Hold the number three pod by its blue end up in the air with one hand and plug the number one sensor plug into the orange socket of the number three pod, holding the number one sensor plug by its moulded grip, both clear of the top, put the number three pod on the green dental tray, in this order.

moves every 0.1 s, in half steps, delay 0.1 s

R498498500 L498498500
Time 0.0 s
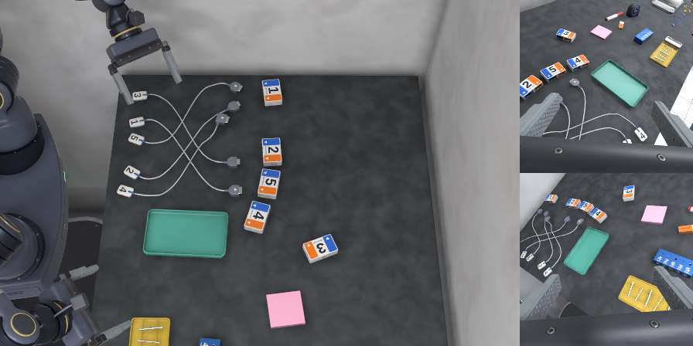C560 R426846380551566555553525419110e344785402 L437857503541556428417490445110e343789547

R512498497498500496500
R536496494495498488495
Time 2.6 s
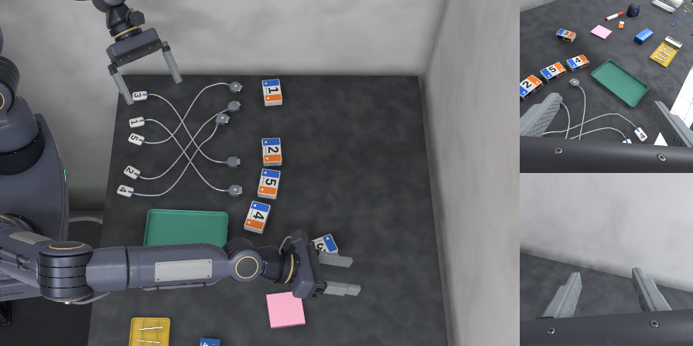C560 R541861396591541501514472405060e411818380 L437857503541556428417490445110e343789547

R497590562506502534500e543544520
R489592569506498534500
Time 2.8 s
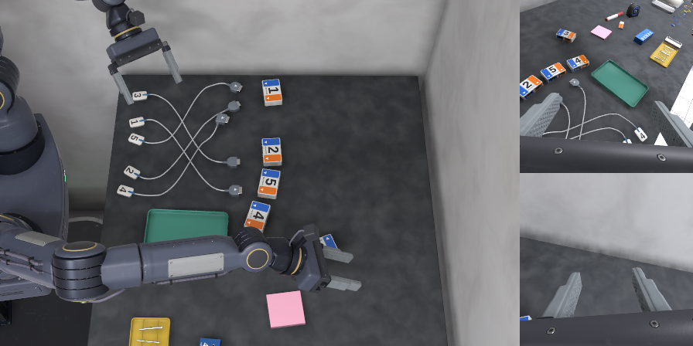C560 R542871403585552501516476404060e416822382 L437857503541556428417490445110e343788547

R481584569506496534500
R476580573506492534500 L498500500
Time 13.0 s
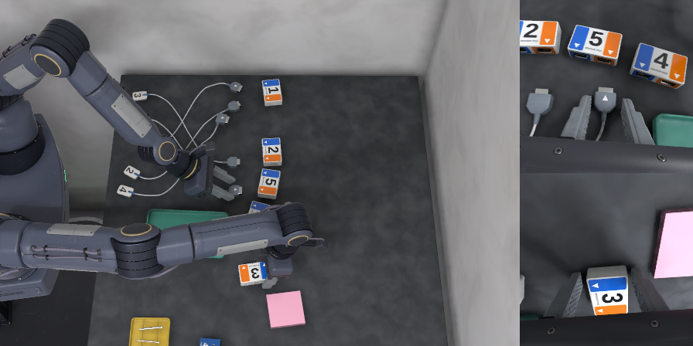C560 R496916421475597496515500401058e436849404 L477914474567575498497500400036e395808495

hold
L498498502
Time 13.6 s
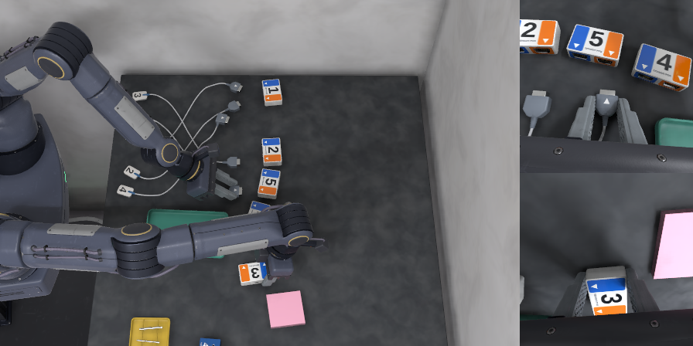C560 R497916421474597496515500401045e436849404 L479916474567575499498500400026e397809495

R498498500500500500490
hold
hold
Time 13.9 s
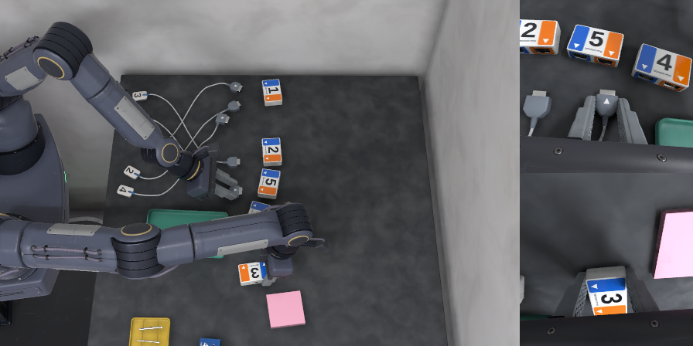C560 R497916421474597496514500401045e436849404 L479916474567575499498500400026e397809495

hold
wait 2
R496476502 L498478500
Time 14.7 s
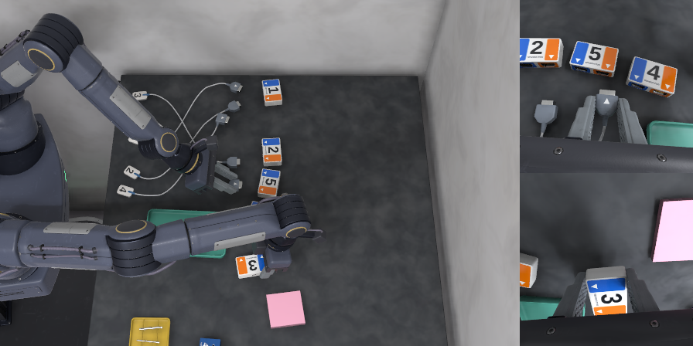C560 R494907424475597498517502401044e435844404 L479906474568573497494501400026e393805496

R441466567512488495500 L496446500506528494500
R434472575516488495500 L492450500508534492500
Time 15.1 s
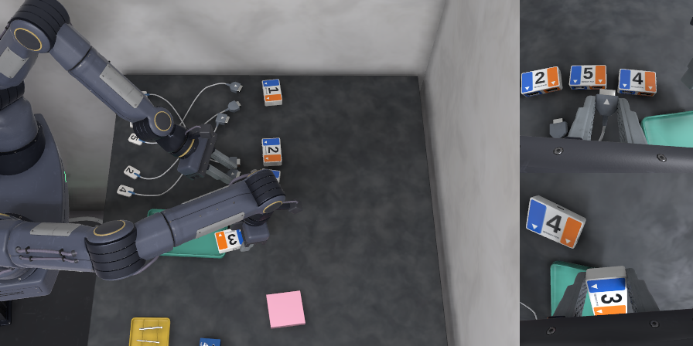C560 R482901438479598505525510404045e428832397 L478894473570570486473507404026e387798503

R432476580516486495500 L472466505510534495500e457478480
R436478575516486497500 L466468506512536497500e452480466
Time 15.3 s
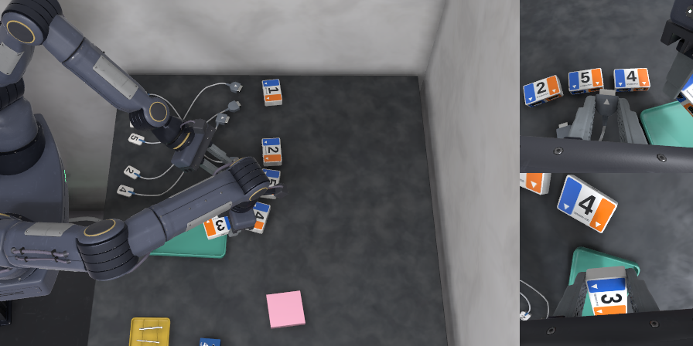C560 R477899444480598507529513405045e426828395 L476891474569569481464511407026e383796506

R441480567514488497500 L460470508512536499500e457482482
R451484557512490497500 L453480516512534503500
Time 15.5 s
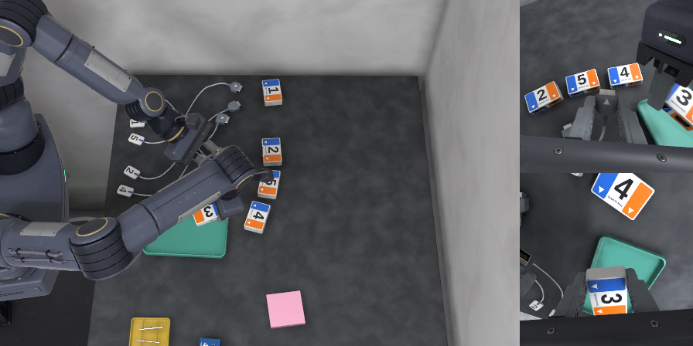C560 R469896454481597513535519408045e423824394 L472887474566570473449516415026e378793503

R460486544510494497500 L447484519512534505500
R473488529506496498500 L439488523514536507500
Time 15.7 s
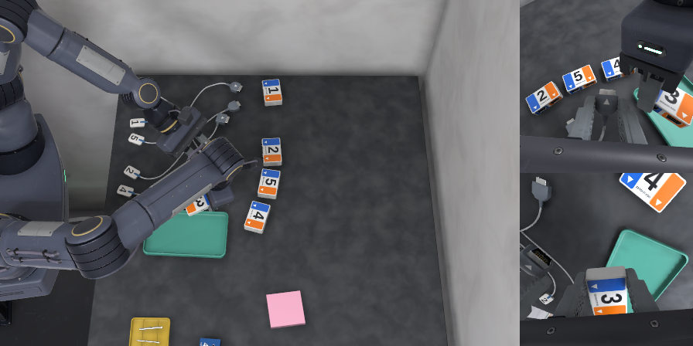C560 R464895459482597516538522410045e422823394 L467885476562572468439519423026e373791503

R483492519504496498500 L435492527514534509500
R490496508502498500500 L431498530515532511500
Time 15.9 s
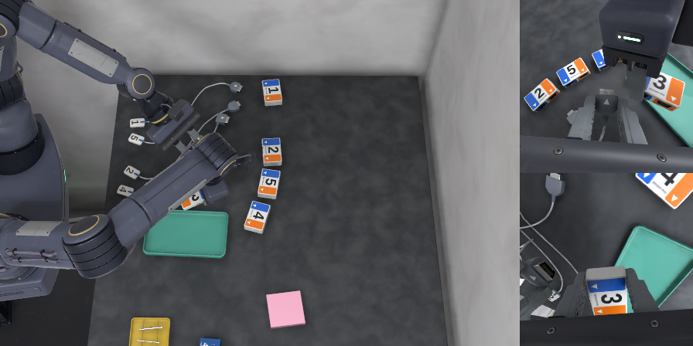C560 R462894462482597518540523411045e421821394 L461884478555575464429521433026e369789505

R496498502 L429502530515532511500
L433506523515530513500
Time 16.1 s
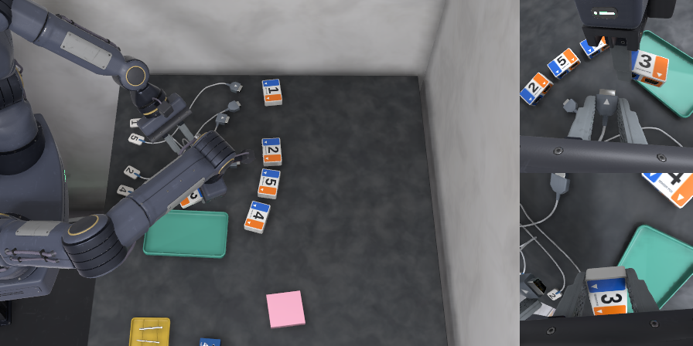C560 R461894462482597518540524412045e421821394 L453884481548579462421521443026e366788507

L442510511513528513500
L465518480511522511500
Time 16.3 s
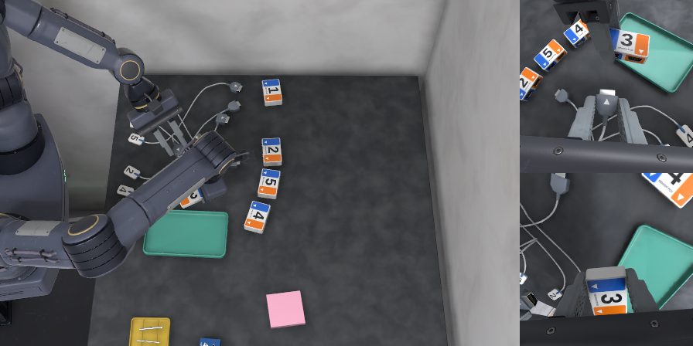C560 R461894463482597518540524412045e421821394 L446885484540583462414520453026e362787509

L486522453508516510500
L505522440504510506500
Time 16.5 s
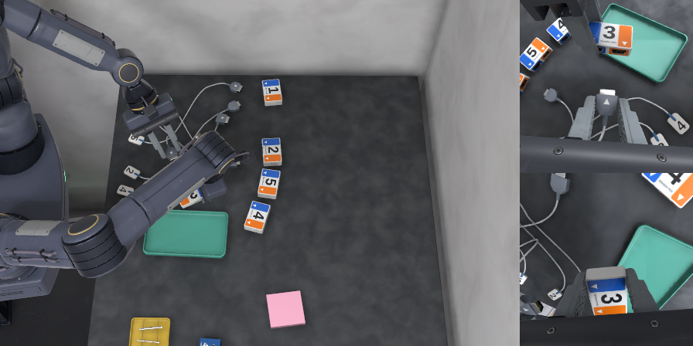C560 R461894463482597518540524412045e421821394 L444886482535585462411518459026e362787508

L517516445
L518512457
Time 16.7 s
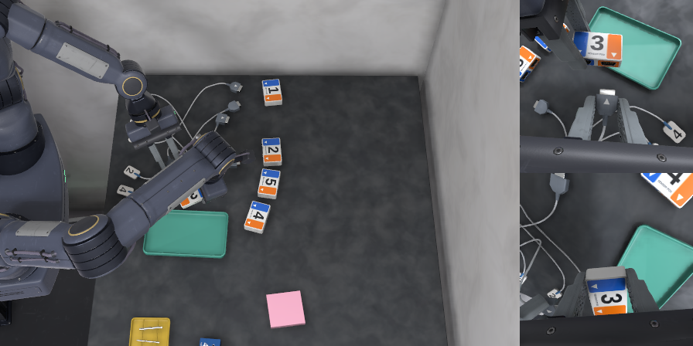C560 R461894462482597518540524412045e421821394 L444889476531587462409517463026e365788503

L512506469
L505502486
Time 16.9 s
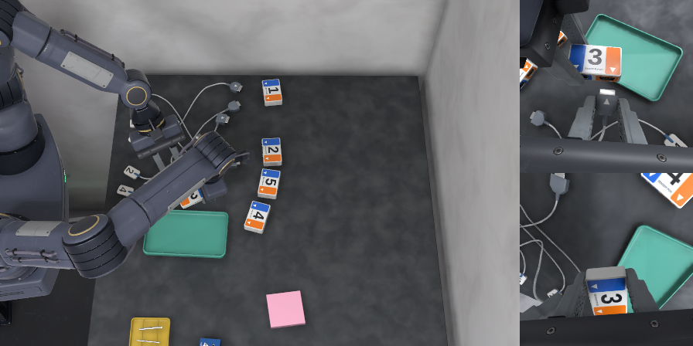C560 R461894462482597518540524412045e421821394 L447891470531587462408516463026e367790500

hold
hold
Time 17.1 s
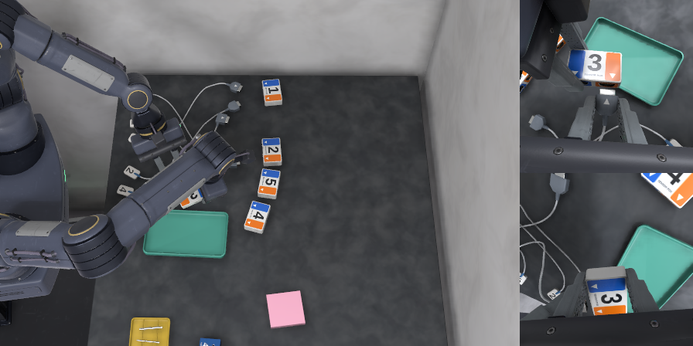C560 R461894462482597518540524412045e421821394 L447891469531587462408517463026e368790498

L498498500
hold
L500498500504498502500
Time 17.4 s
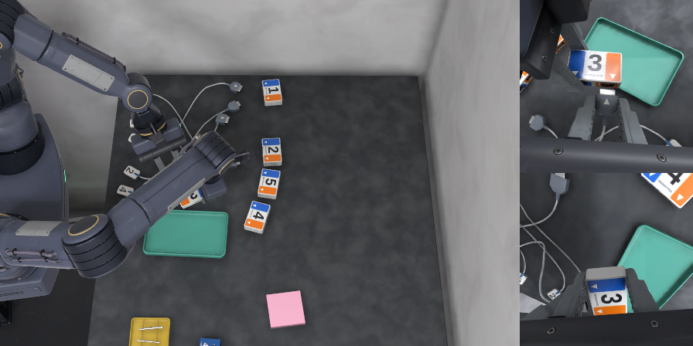C560 R461894462482597518540524412045e421821394 L447891469531587462409517463026e368790498

L500498500506498502500
L500498498508498502500
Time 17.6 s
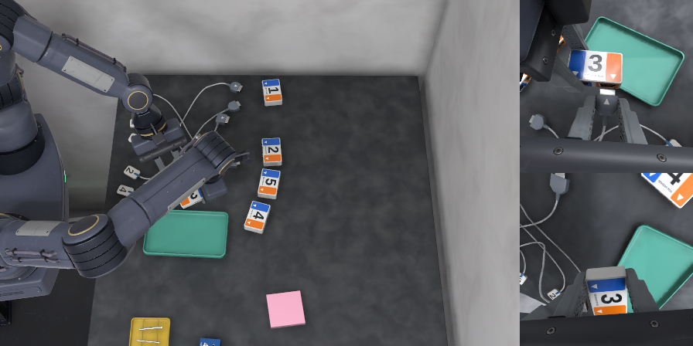C560 R461894462482597518540524412045e421821394 L448891469531588463409516463026e368790497

L498500500508498502500
L498500498508498504500
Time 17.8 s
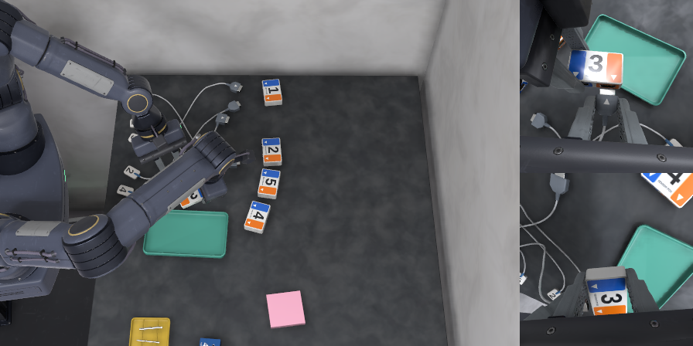C560 R461894462482597518540524412045e421821394 L448891468530589466409517463026e367791495

L500500500508498504500
L500500498508498502500
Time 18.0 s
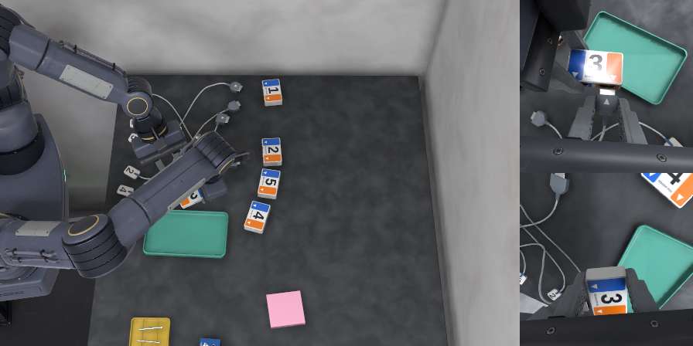C560 R461894462482597518540524412045e421821394 L448891468530590468409517462026e367792492

L500500498506498502500
L500500496504498502500
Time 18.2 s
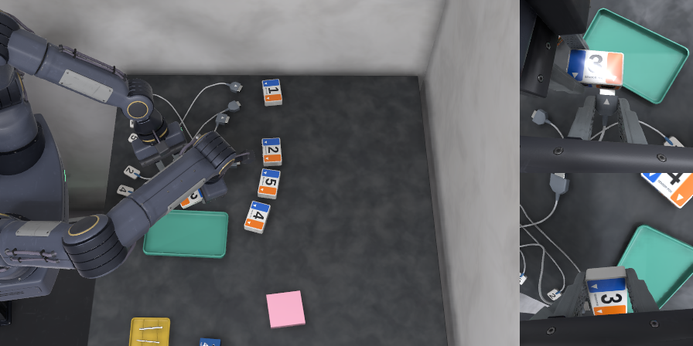C560 R461894462482597518540524412045e421821394 L448891468529591471409517462026e366792490

L502500494
L502502492502498500500
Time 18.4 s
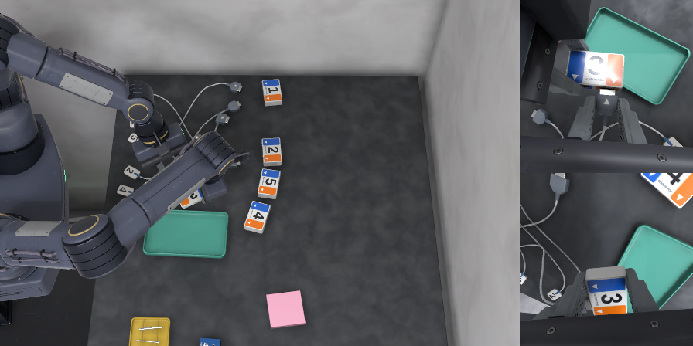C560 R461894462482597518540524412045e421821394 L448891468528592473409517462026e366793488

L502502492
L502500494
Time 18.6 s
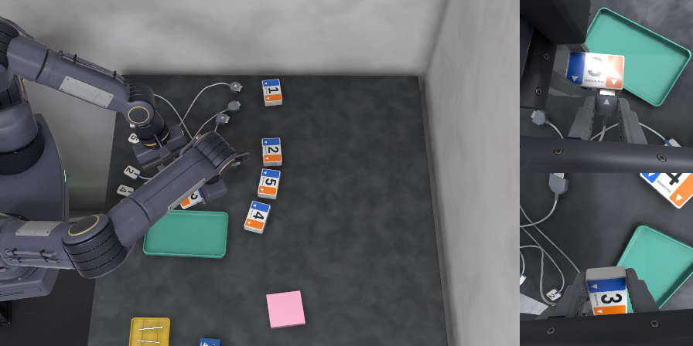C560 R461894462482597518540524412045e421821394 L449891467528592474409517461026e366794487

hold
L500498498498500498500
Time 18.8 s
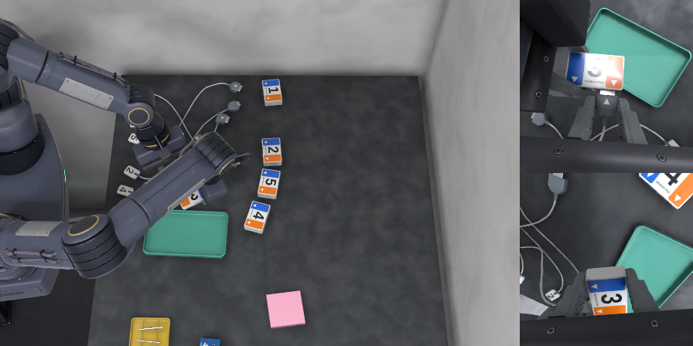C560 R462894462482597518541523412044e421821394 L449892466528592475409517461026e367794486

hold
hold
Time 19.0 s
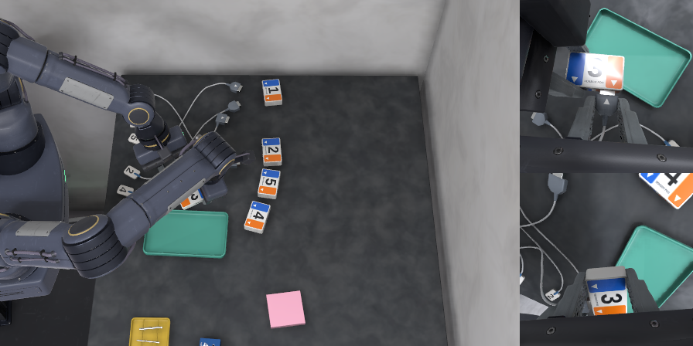C560 R462894462482597518541523412044e421821394 L449892466529592474410517461026e367794486

L500500494496500498500
L501500490
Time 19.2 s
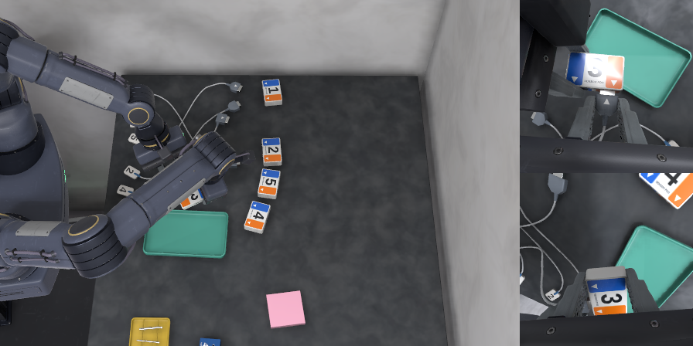C560 R462894462482597518541523412044e421821394 L449892466529592474410517461026e366794486

L503500490494498496500
L503500488494498496500
